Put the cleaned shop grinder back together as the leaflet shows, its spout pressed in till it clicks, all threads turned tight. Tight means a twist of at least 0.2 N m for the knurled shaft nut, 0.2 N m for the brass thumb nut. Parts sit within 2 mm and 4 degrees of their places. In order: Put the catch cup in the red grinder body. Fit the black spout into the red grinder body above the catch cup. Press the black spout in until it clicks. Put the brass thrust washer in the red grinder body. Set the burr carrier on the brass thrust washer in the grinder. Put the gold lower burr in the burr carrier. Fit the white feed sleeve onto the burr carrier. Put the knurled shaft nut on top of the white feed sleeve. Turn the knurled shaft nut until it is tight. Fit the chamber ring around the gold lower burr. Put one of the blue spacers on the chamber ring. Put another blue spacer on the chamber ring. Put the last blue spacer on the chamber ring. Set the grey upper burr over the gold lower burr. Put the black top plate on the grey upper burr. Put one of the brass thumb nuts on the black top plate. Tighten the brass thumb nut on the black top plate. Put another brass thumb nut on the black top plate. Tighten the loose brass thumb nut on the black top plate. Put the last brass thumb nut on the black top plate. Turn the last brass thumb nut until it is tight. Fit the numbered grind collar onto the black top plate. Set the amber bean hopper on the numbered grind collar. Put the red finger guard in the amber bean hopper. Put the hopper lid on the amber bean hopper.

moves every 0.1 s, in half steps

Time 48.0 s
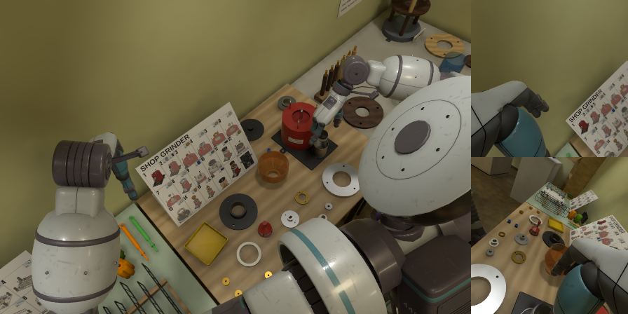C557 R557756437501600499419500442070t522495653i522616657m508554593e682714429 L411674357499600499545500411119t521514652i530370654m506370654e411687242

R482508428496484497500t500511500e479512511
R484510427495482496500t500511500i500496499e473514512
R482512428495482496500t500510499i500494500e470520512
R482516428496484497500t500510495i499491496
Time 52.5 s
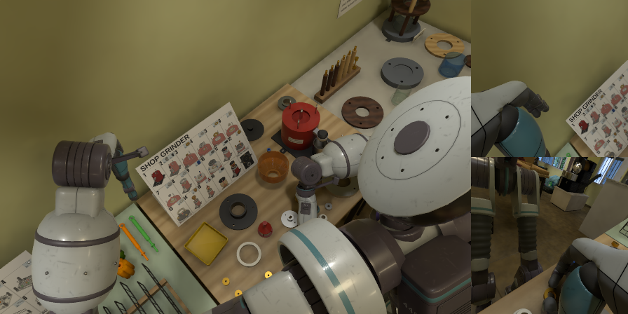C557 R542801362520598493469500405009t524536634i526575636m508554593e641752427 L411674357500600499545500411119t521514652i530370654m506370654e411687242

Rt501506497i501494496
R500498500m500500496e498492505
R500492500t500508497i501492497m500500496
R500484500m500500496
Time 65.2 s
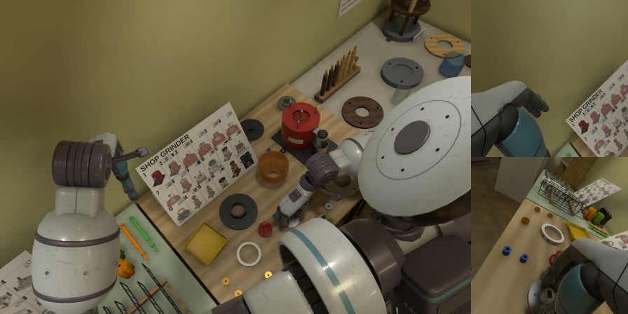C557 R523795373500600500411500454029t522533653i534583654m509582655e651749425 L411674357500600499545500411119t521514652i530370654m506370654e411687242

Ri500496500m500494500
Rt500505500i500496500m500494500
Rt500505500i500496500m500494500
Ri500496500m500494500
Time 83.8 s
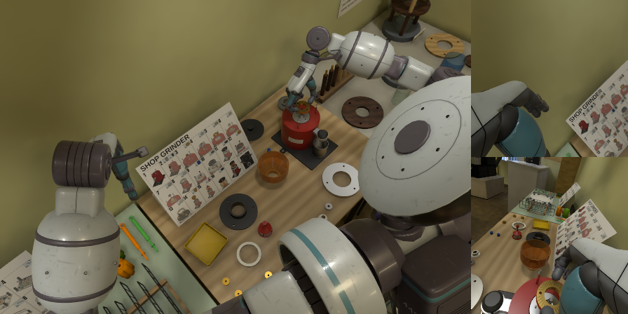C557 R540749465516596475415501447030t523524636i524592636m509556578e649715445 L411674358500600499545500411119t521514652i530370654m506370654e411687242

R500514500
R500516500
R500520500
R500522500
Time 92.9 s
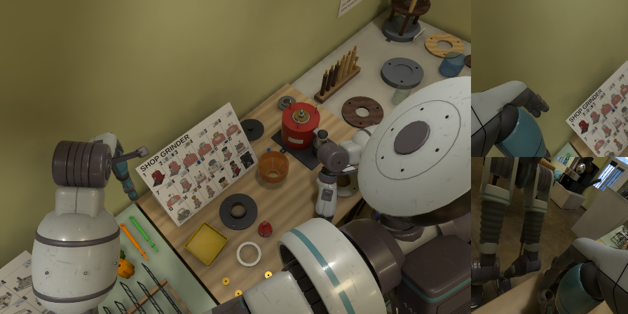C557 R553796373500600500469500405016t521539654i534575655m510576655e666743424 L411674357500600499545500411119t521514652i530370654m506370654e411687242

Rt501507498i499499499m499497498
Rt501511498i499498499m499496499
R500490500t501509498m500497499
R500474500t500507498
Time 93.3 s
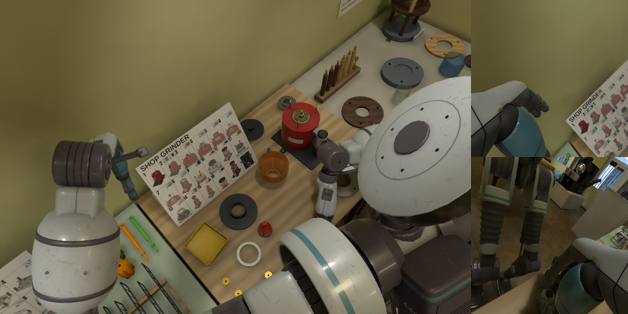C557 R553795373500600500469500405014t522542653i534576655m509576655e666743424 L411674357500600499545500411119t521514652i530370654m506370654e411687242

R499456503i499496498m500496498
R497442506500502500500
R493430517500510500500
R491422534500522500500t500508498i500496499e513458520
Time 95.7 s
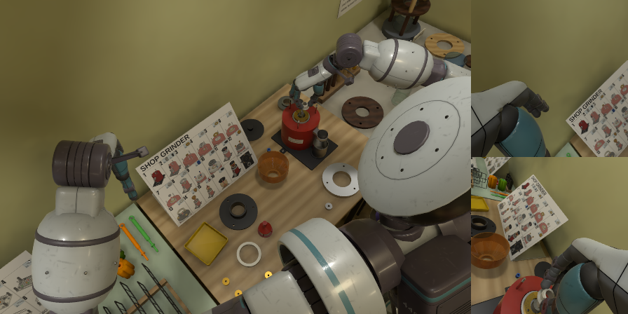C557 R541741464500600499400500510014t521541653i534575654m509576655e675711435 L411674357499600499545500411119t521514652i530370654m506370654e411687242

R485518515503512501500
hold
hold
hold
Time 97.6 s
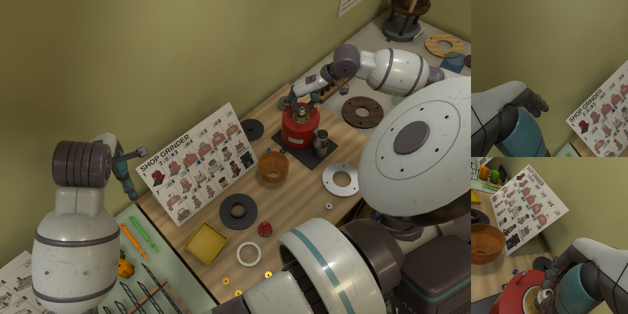C557 R540751465498600501401498513014t521541653i534575654m509576655e675716433 L411674357500600499545500411119t521514652i530370654m506370654e411687242

R500520500
R500512500
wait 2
Rt500507498i499497499m500497499
Rt500502500i500499500m500499500
Rt500499500i500501500m500501500
hold
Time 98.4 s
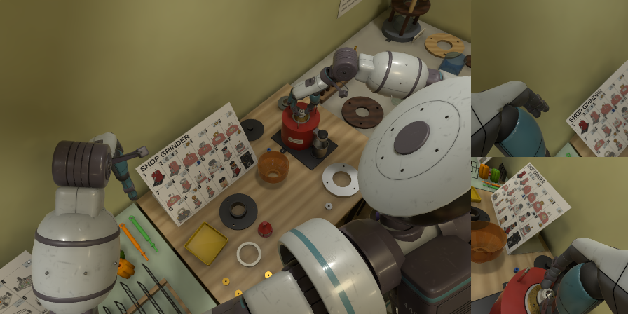C557 R540754465498600501401498513015t521540654i534575655m509576655e675716433 L411674357500600499545500411119t521514652i530370654m506370654e411687242

Rt500499500i500501500m500501500
Rt500499500i500501500m500501500
Rt500497500i500503500m500503500
Rt500493500i500506500m500507500
Rt500495500m500505500
Ri500503500
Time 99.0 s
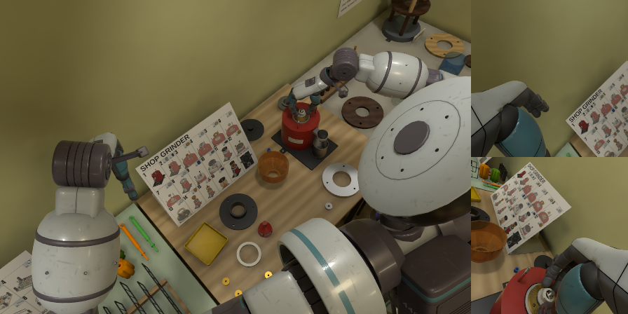C557 R540754465498600501401498513028t521534654i534581655m509583655e675717433 L411674357500600499545500411119t521514652i530370654m506370654e411687242

hold
Rt501500500
R500498500
R500482500
R501462497t500499500i500501500
R507450487t500497500i500503500m500503500
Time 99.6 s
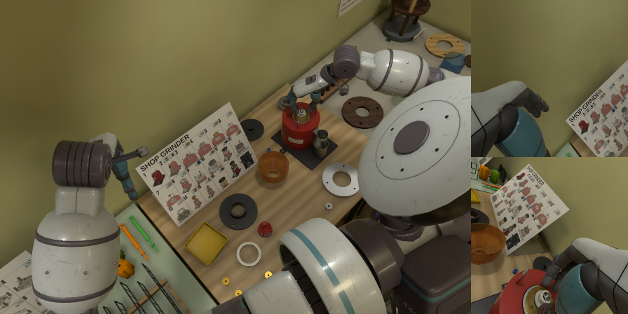C557 R540750465498600501401498513029t521534654i534582655m509583655e675715434 L411674358499600499545500411119t521514652i530370654m506370654e411687242

R514448475e516472500
R523458447500494500500e529470491
R532472419500486500500
R528494403499476498500
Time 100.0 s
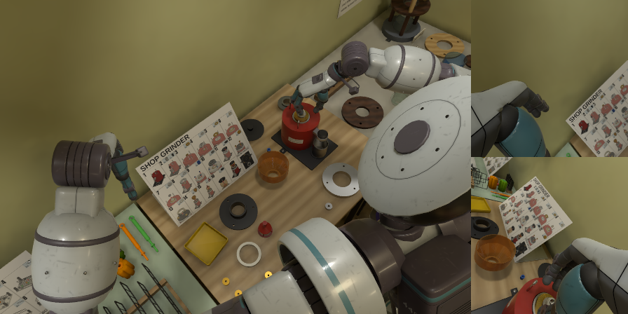C557 R545741454498600502400498509034t521531654i534585655m509586655e681710432 L411674357500600500545500411119t521514652i530370654m506370654e411687242

R518512402499468498500
R511528403497462499500
R508536405497462499500
R511546406497462499500
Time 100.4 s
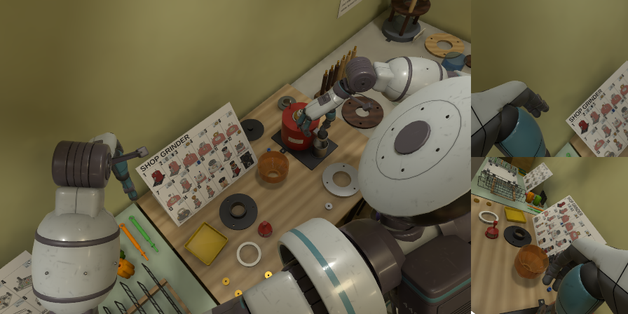C557 R548746433499600501402499483034t521531654i534585655m509586655e684711429 L411674357500600499545500411119t521514652i530370654m506370654e411687242

R513552407499462498500e501516493
R518556411499460498500
R520558414497460499500
R522564418497462499500
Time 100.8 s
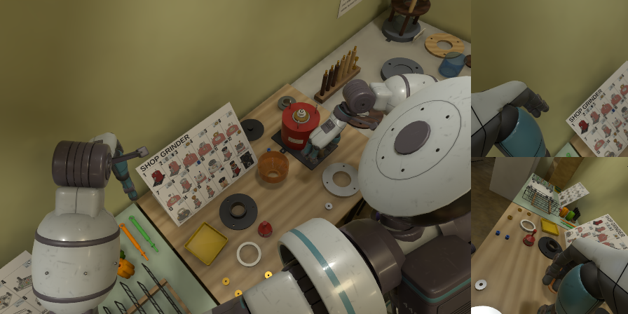C557 R551758413499600501411500455034t521531654i534585655m509586655e685716426 L411674357500600500545500411119t521514652i530370654m506370654e411687242

R524568421499464498500
R525570423499464498500
R523574424499464498500
R518574431499468498500
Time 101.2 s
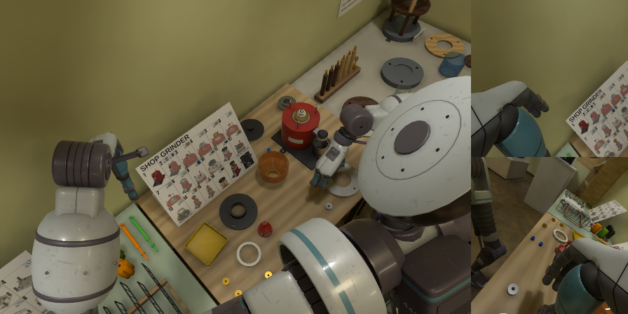C557 R556774396500600501427500432034t521531654i534585655m509586655e684723423 L411674357500600500545500411119t521514652i530370654m506370654e411687242

R512570439500474500500e486532491
R509556454500482500500
R505538468500488500500
R503518485
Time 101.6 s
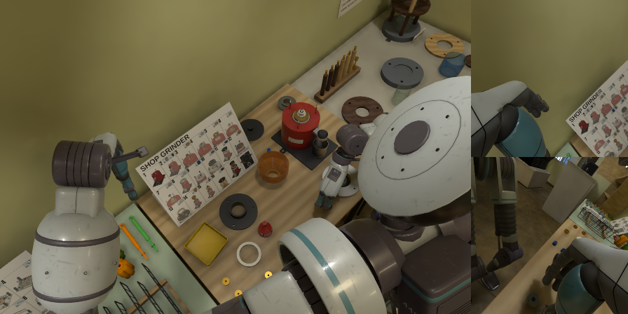C557 R558786385500600501438501422034t521531654i534585655m509586655e682729422 L411674357499600499545500411119t521514652i530370654m506370654e411687242

R502504495499498498500
R500500500
hold
R501502502
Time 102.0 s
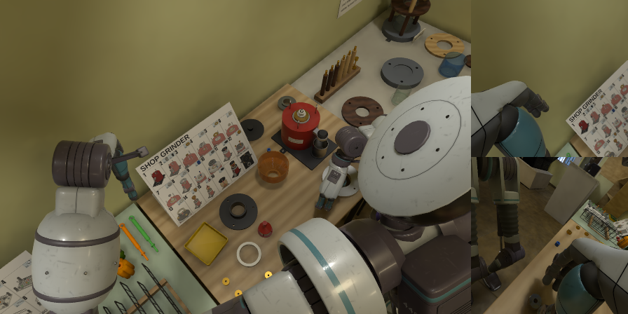C557 R558787385501600501438501421034t521531654i534585655m509586655e682730422 L411674357500600499545500411119t521514652i530370654m506370654e411687242

R506514499498500501500
R510528497
R510538497
R506540499
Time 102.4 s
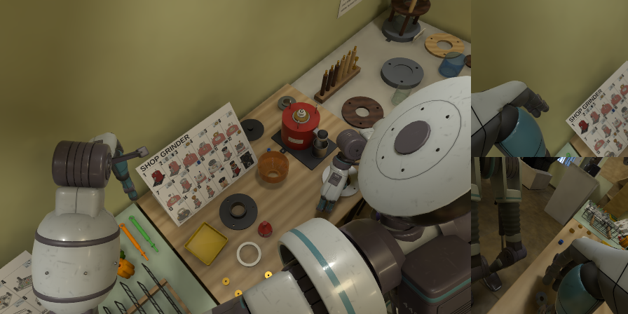C557 R560792384500600500438500421034t521531654i534585655m509586655e683731420 L411674357500600500545500411119t521514652i530370654m506370654e411687242

R504534498
R502524499
R500512500
hold
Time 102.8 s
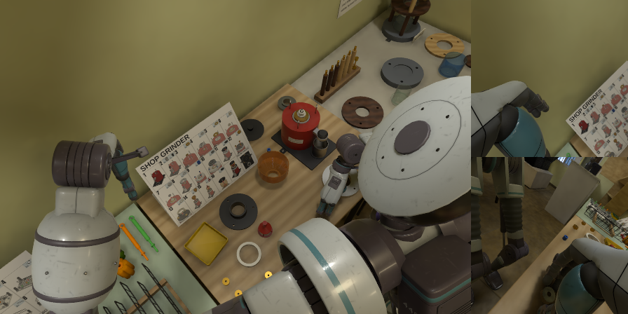C557 R560797384500600500438500421034t521531653i534585655m509586655e684732418 L411674357500600500545500411119t521514652i530370654m506370654e411687242

Rt500505500i500496500m500496500
Rt500507500i500495500m500494500
Ri500495500
Rt500507500i500495500m500494500
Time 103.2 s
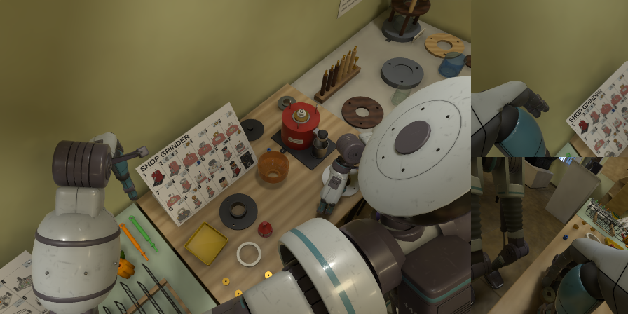C557 R560797384501600501438501421028t522533654i534581655m509581655e684732418 L411674357499600499545500411119t521514652i530370654m506370654e411687242

Rt500508499i500494500m500494500
Rt500508499i500494500m500494500
Rt500509499i500494500m500494500
Rt500503499m500499499
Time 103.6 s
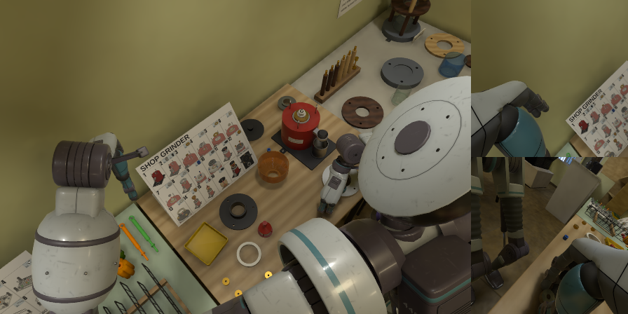C557 R560797384501600501439501421019t521535654i534575655m509575655e683732419 L411674357500600499545500411119t521514652i530370654m506370654e411687242

Rt500510497i499497498m500497498
Rt501517496i498495498m499494497
Rt502522494i498493497m499492497
hold
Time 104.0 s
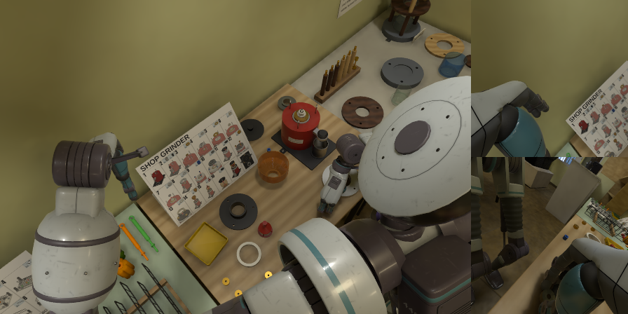C557 R560797384501600501438501421016t521537654i533574655m509574654e683732418 L411674357499600499545500411119t521514652i530370654m506370654e411687242

R499496498i499491497m500491496
R498480501
R497458511498502501500
R492442527
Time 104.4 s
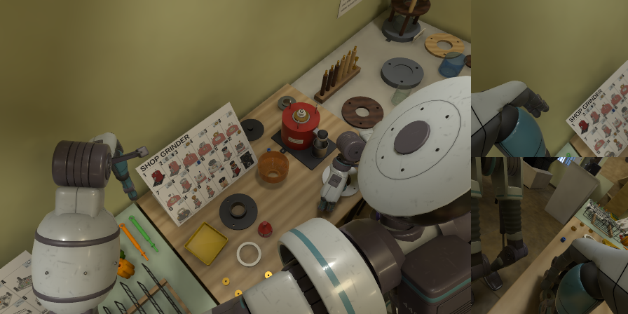C557 R560792385500600500438500422015t522538653i534574655m509574654e684731419 L411674357500600499545500411119t521514652i530370654m506370654e411687242

R487432543500506500500
R486428558500514500500
R487426568500522500500
R488428575500524500500e510456515
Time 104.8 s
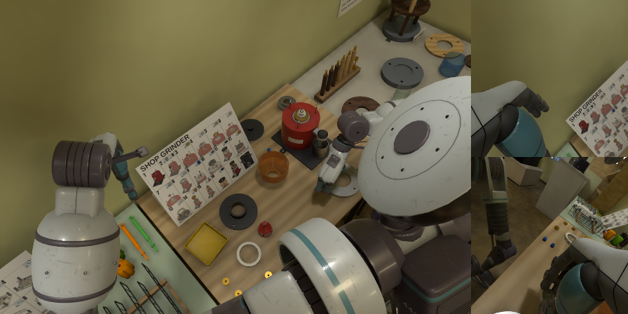C557 R557777397500600500431500428015t522538654i534574655m509574654e684724423 L411674357500600499545500411119t521514652i530370654m506370654e411687242

R490430578500524500500e509456516
R491432580500524500500
R489436581500524500500
R487436582500524500500
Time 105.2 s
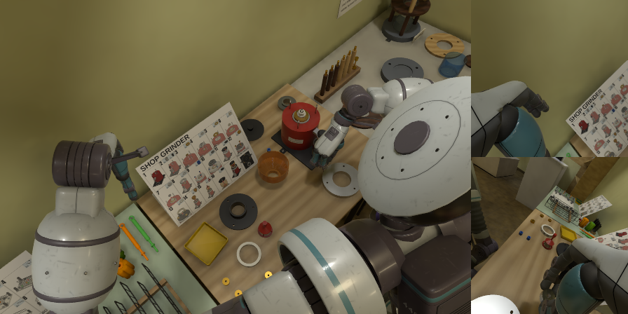C557 R555761414500600500419500442015t522538654i534574655m509574654e686716426 L411674357499600499545500411119t521514652i530370654m506370654e411687242

R488440584500524500500
R486442585500524500500
R483446586502526499500
R478450589502526499500e482478521
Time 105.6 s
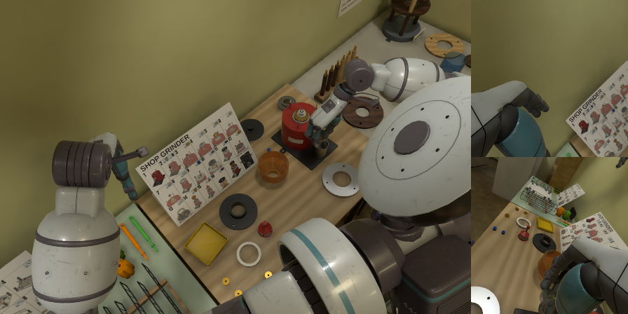C557 R553748433500600499409500458015t522538654i534574655m509574654e684712429 L411674357499600499545500411119t521514652i530370654m506370654e411687242

R474460591502524499500
R469470594503524501500
R463486592501522502500
R461502589502516499500
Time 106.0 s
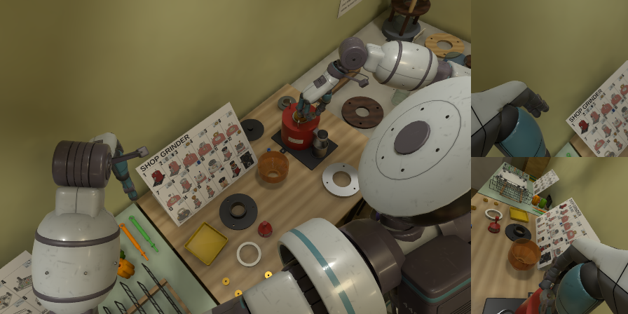C557 R546741453500600499403499475015t522538654i534574655m509574654e676710434 L411674357499600499545500411119t521514652i530370654m506370654e411687242

R464514572502510499500
R471516552
R484512529
R494506510
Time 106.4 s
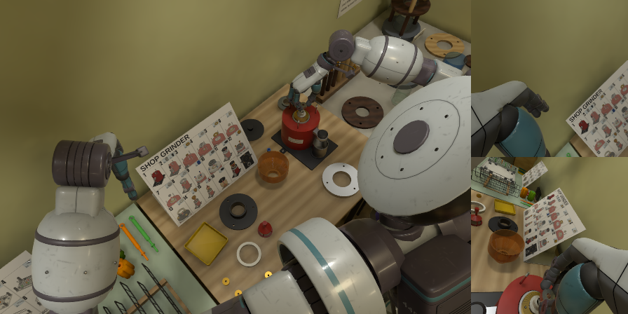C557 R540744466500600499402500479015t522538654i534574655m509574654e668713438 L411674358499600499545500411119t521514652i530370654m506370654e411687242

hold
hold
hold
R496510497501500502500
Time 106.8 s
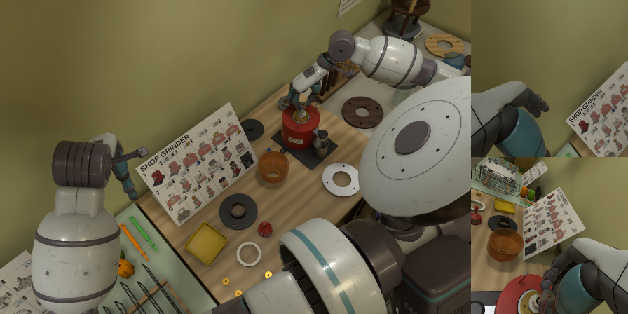C557 R540744466500600500402500479015t522538654i534574655m509574654e668713438 L411674357499600500545500411119t521514652i530370654m506370654e411687242

R496516497
R499516498
R500512500e504498498
R499514498e504498498
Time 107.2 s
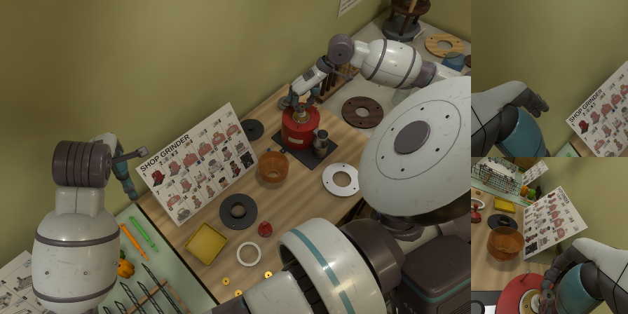C557 R540748465499600500402499479015t522538654i534574655m509574654e669714437 L411674357500600500545500411119t521514652i530370654m506370654e411687242

R500514500
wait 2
R499502498
hold
Rt500515496i499494498m499493498
Rt500505499i499498499m500498499
Rt500499500i500501500m500501500
hold
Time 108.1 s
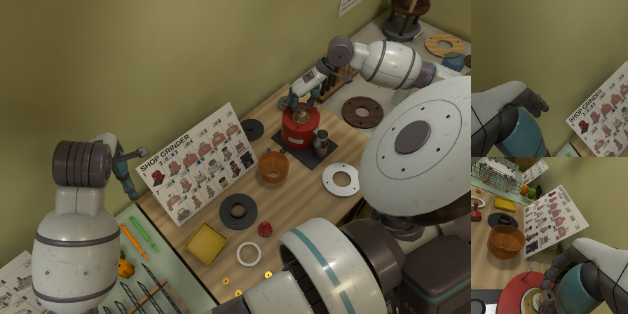C557 R540749465499600500402499479016t521537654i534574654m509574655e669714437 L411674357499600499545500411119t521514652i530370654m506370654e411687242

Ri500501500m500501500
Rt500500499i500501500m500501500
Rt500498500i500504500m500503500
Rt500494500i500509500m500509500
Ri500507500m500510500
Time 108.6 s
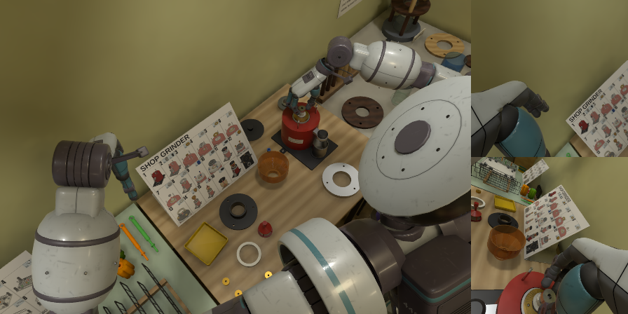C557 R540749465499600500402499479025t521534654i534579654m509579654e669714437 L411674357500600499545500411119t521514652i530370654m506370654e411687242

Rt500498500m500505500
R500500500501500502500t500502500
R503506501500500504500m500498500
R501512506498500505500m500499500
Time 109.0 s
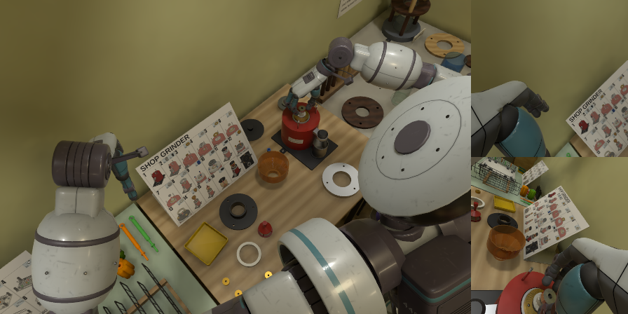C557 R540750465498600500402498479030t521532654i534583654m509584654e670715437 L411674357500600500545500411119t521514652i530370654m506370654e411687242

R488510541i499500500
R471504564499500503500
R471500509
R487500439
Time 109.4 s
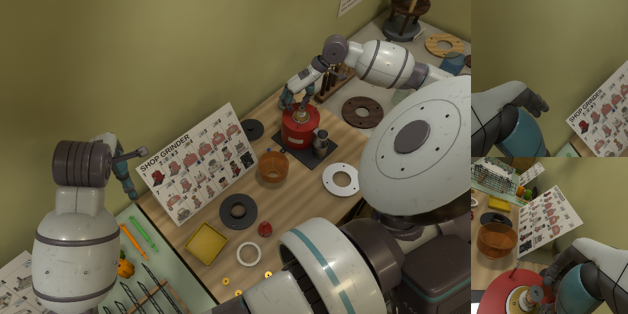C557 R535751469496600499402495479030t520532654i533583654m509583654e665717438 L411675358500600499545500411119t521514652i530370654m506370654e411687242

R529498419e554488478
R562498435
R554498496t510508499
R521500564t503503499
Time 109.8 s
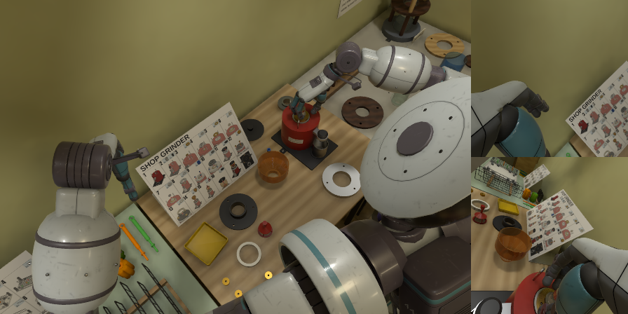C557 R544751461495600500402495479032t521533654i533583654m510587656e676714433 L412674357499600500545500411119t521514652i530370654m506370654e411687242

R470504591t500501500
R440506573t499499500m498488497
R450504504i499494499m500496499
R481498435i500499500m499501501e506498499
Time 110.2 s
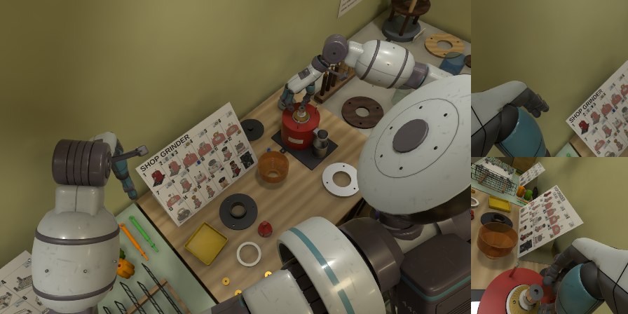C557 R535751470496600499402495479028t521533653i533583654m509580654e665717438 L411675358500600499545499411119t521514652i530370654m506370654e411687242

R528498417m500505502e550486480
R562498433
R551498498t508507500m500501500
R520500567t502502500
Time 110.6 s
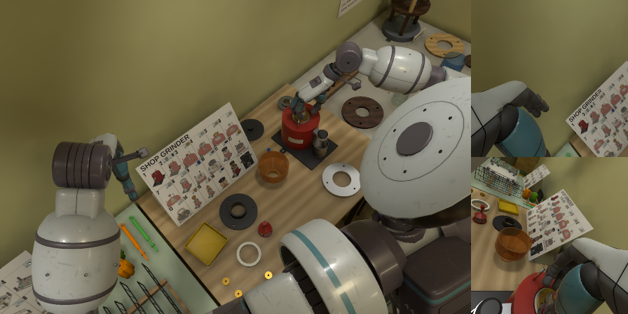C557 R544751462495600500402495479034t522533653i534583655m510591657e676714433 L412674356499600500545500411119t521514652i530370654m506370654e411687242

R470504591
R440506573t499500500m499489497
R450504504i499494499m500496499
R481498435i500498500e506496499
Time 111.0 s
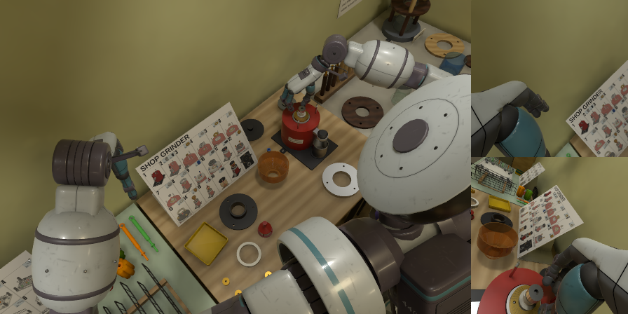C557 R536751471496600498402495479028t521533653i534583655m509579653e665717438 L411675358500600499545500411119t521514652i530370654m506370654e411687242

R528496417m500504502
R562496435t506502500
R551500498t510507500m500501500
R520500567t503502500i500501500
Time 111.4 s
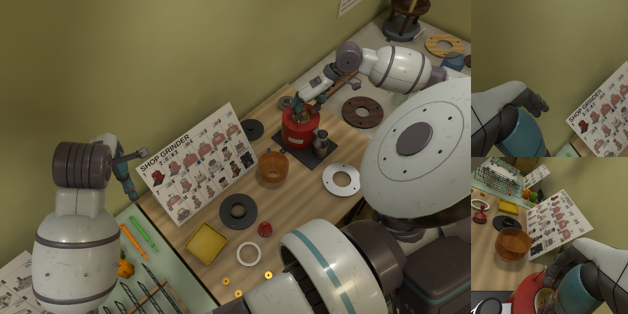C557 R544751460495600500402495479031t521532653i534582655m510586656e676714433 L412674357499600500545500411119t521514652i530370654m506370654e411687242

R470504591t500501500
R440506573m498489497
R450504504i498494499e457504521
R481498435i499498500m499501501
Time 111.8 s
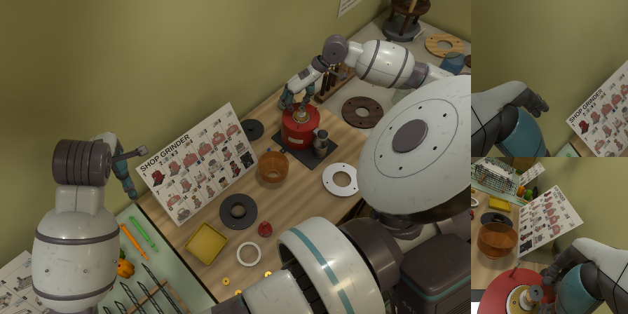C557 R536752471496600498402495479027t522533653i534583655m509579653e665717438 L411675358500600499545499411119t521514652i530370654m506370654e411687242

R528496417i500499500m500504502
R562498435t506502500
R552500499t509507500
R520500567t502502500
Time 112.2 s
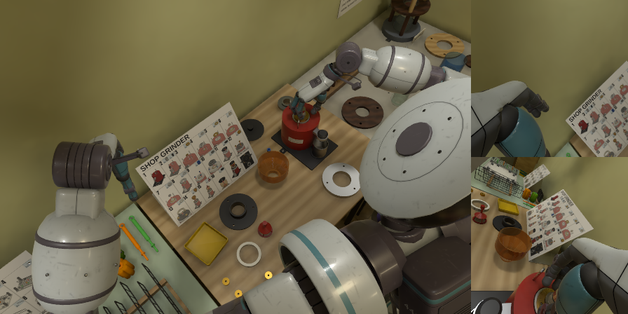C557 R544751462495600500402495479033t522533653i534582655m510591657e676715433 L412674356499600500545500411119t521514652i530370654m506370654e411687242

R470502591e446504527
R440506573t499500500m499489497e426508535
R450504504
R481500435m499501500
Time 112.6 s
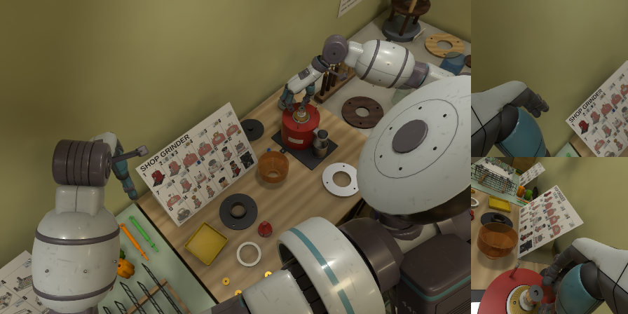C557 R535751469496600499402496479028t521533654i534583655m509580654e665716438 L411675358500600499545499411119t521514652i530370654m506370654e411687242

R529496419
R562498435
R552500499t509507499
R518500567t502502500e496492505
